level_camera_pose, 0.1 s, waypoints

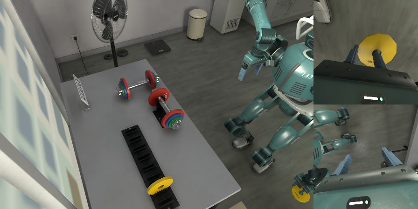R 451 672 778, -1 100 0, -89 0 -46, 90. L 951 1423 494, 0 100 -2, 34 -2 -94, 43. Base. Camera 1732, 0 75 66, 100 -1 0
R613668445499600500411500454090 L738856374500600498534498406043 B500500500

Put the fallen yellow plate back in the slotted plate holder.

R613661445500600500411500454090 L738848373500600499534499406028
